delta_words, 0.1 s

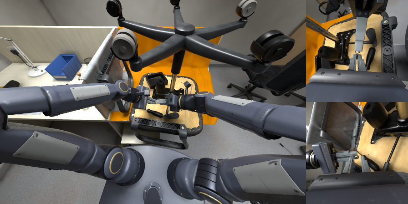R 38 452 321, -73 56 39, 67 70 25, 23. L 2 467 335, 64 72 27, -13 45 -88, 4. Base. Head 9 54. Camera 649, 0 81 58, 100 0 0

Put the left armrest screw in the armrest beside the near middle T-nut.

R left 8 down 5 away 3 tipaway 0 L right 0 close 4 B500500500 E500500
